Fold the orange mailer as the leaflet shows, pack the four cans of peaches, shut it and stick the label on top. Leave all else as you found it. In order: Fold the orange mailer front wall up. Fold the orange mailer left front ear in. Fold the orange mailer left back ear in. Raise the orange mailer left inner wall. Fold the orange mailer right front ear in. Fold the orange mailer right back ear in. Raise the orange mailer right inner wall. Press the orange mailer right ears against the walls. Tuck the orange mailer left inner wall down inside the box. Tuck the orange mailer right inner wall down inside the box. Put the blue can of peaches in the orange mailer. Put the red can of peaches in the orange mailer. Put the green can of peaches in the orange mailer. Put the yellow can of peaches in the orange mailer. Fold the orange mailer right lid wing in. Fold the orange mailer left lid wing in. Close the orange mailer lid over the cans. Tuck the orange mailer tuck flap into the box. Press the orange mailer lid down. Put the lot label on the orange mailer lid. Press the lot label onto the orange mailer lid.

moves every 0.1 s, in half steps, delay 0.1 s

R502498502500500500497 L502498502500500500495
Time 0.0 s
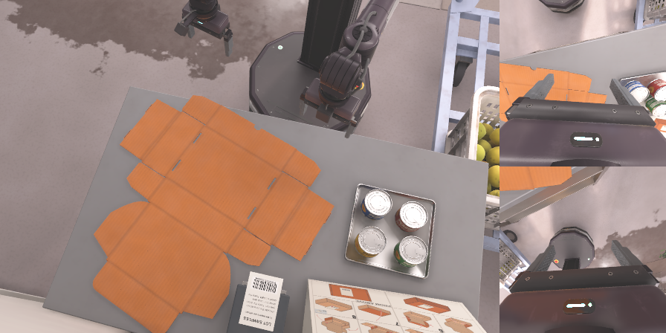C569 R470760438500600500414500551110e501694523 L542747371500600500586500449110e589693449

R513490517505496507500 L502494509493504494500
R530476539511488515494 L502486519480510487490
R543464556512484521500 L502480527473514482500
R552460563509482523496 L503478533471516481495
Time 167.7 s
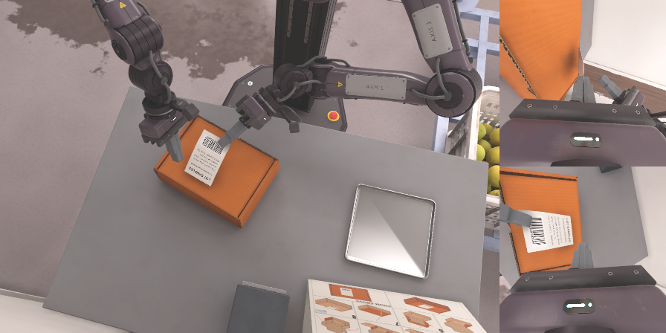C569 R457739344512588455450466420000e411643430 L480747356426536443480407468000e598700366

R538552502 L508538512
R533556501 L508534512
R524560501e509546475 L506520510
R514558503e503550484
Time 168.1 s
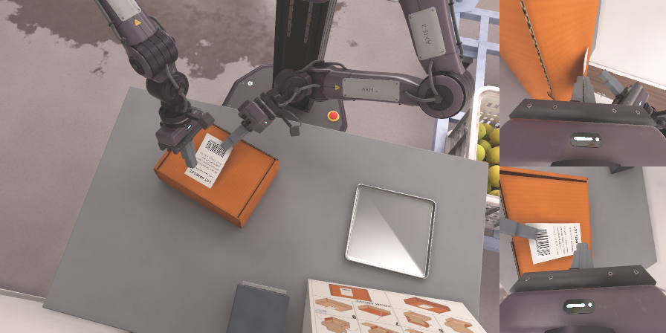C569 R465751344513589455451467420000e414651424 L481755358426536443480407468000e597704368

R505544503e502538490
R502528502 L499498504500500500512
R500514502
hold
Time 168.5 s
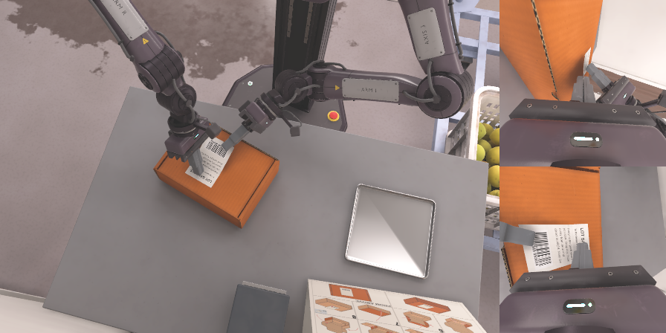C569 R466759344513588455451466420000e415656422 L481755358426536443480407468000e597704368

L502500502
L505498503
L516492512
L528486522
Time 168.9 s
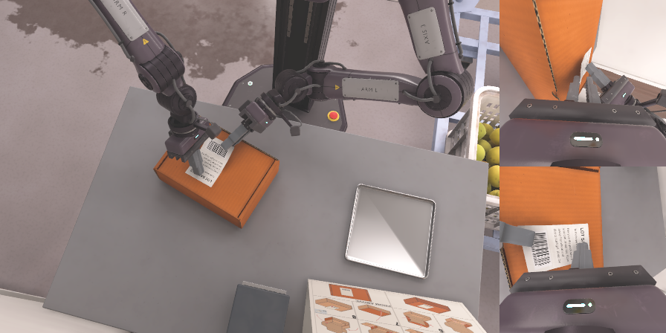C569 R466759344513588455451466420000e415656422 L482755359426536443480407468013e598704368

L533484526e520492502
L535482520502500498524e525482499
R502506502 L543472491510500494500e553446493
R502508502 L553464463519500488540
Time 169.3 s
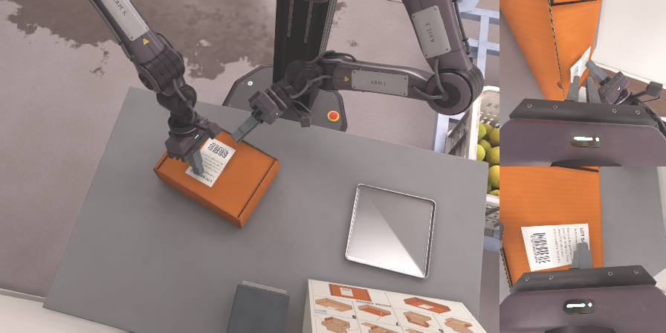C569 R466759344513588455451466420000e415657422 L489751363426538444479408466013e606698368

R502510502 L556460451523500487540
L556460451524500485540e580392518
R501500504 L556460451524502485540e564398524
R503486507 L556460449524502485540
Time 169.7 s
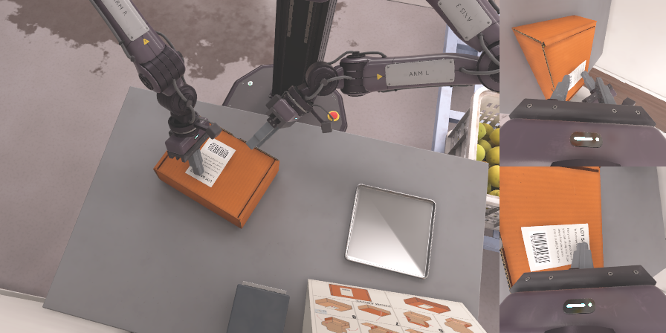C569 R466759344513588455451466420000e415657422 L502742352431553451470418451064e624675372

R516480528 L560460450526500483539
R533482554 L562458452527500481500
R528498551 L544468467519498488500
R511516525 L519486486510498494500
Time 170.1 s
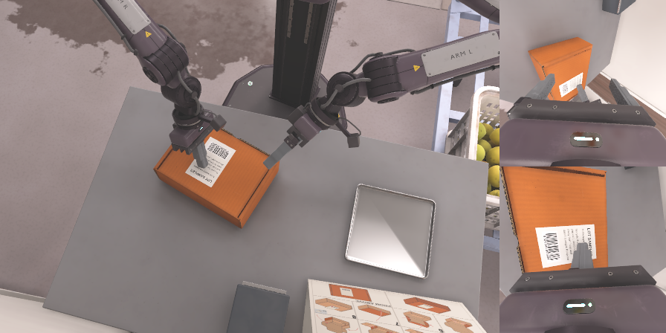C569 R471757351513588455451466420000e413655424 L515734341438569463462432438110e631666379

R501522506e506510491
R498518500e506504493
R500510500
R500510502
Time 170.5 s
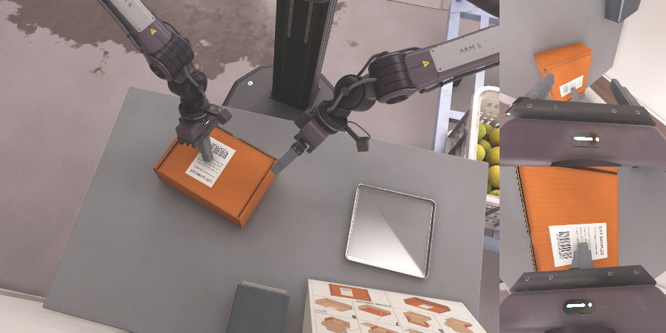C569 R471760353513588455451466420000e413656424 L516733341439571464461434436110e631666379

R500500502
R501486504
R515480526
R531482554
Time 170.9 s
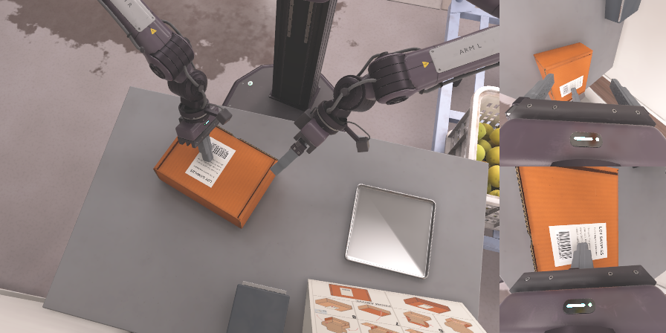C569 R472758353513589455451466420000e413655424 L516734340439571464461434435110e631666379

R530498552e500500500
R515516526e506504493
R503522507e503512495
R498520502
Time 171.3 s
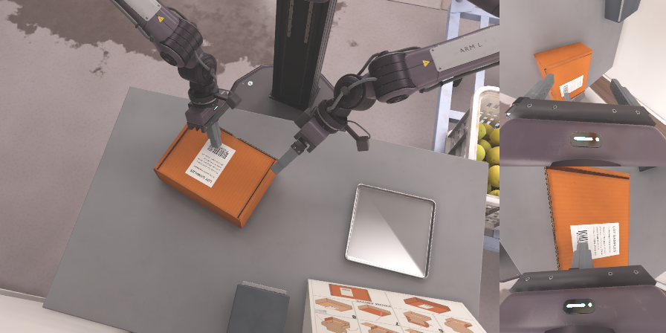C569 R477759362513588455451466420000e413656424 L516733341439571464461434436110e631666379

R498510502
R498510502
hold
hold
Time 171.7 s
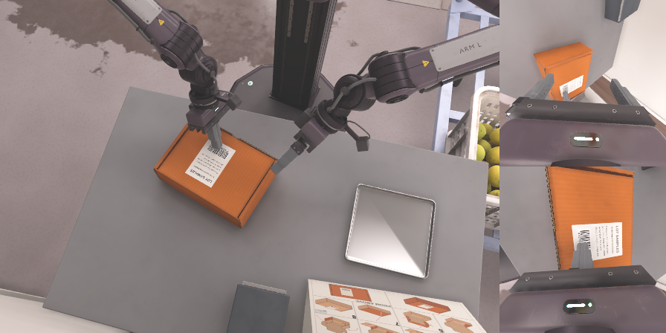C569 R477760362513588455451466420000e413657424 L516733341439571464461434436110e631666378

hold
R487470503500500500522
R474432505500500500540
R453420508500500500540e472450551
R433434516500500500540e467456566
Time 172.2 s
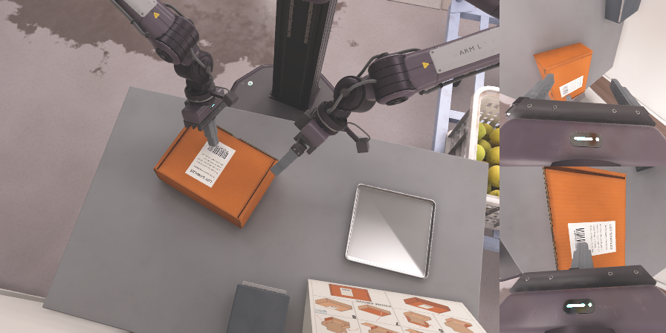C569 R473751362513588455451466420000e408650431 L516733340439571464461434435110e631666379

R422444518500498500540
R418448517500498500540
R415450514500500500540
R417450515500502500540
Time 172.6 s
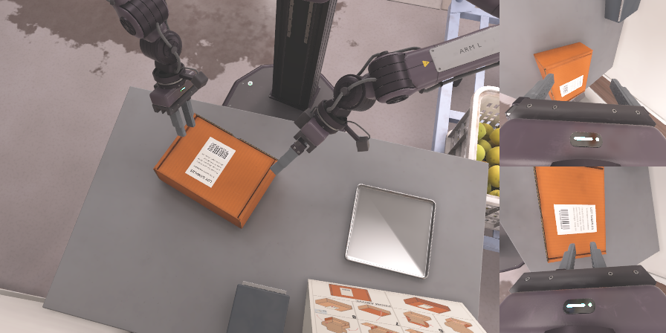C569 R455739365513588455451466419042e401645450 L516733341439571464461434436110e631666379

R419450515500500500540
R425452514500500500540
R453470510502500500532
hold
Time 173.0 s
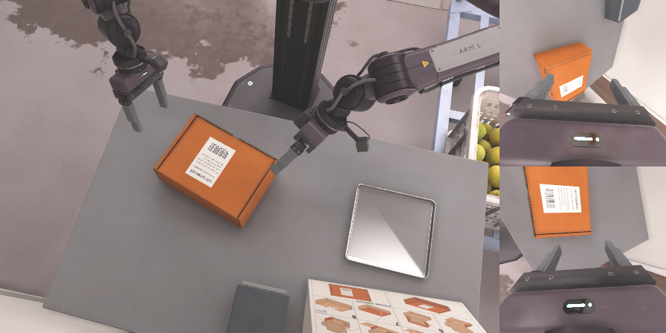C569 R439728367514588455451466420100e398645463 L515733341439571464461434436110e631666379

hold
hold
hold
hold
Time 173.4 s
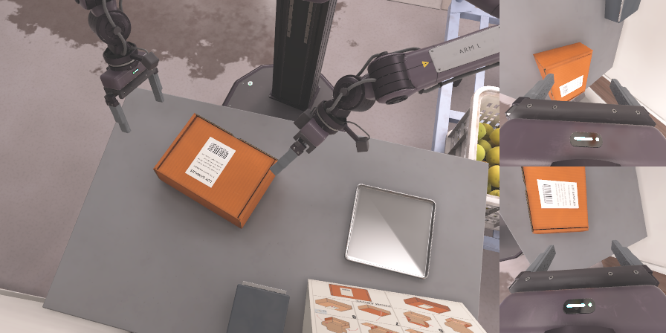C569 R438728367513589456451467419110e398645463 L516733340439571464461434435110e631666379

R501498504
R501498504
hold
hold
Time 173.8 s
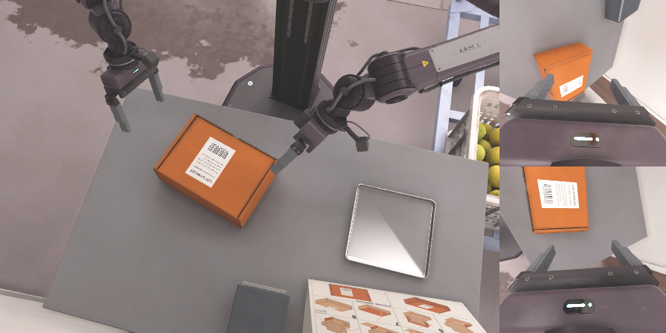C569 R438728367513589456451467419110e398645463 L516733341439571464461434436110e631666379

hold
hold
hold
hold
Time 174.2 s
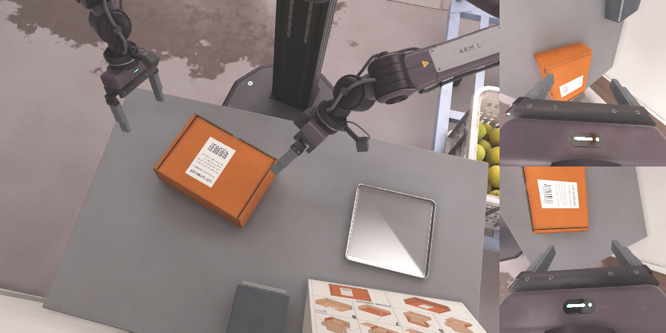C569 R438728367513589456451467419110e398645463 L516733341439571464461434436110e631666379

hold
hold
hold
hold
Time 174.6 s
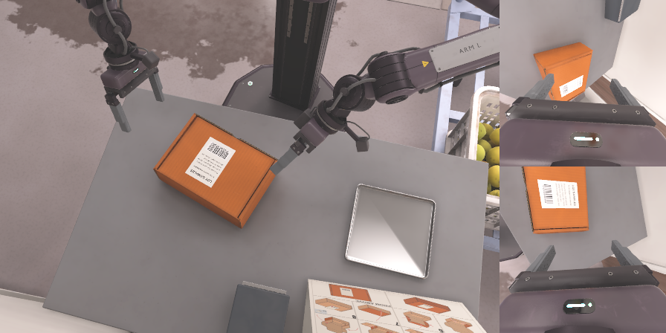C569 R438728367513589456451467419110e398645463 L516733341439571464461434436110e631666379

done
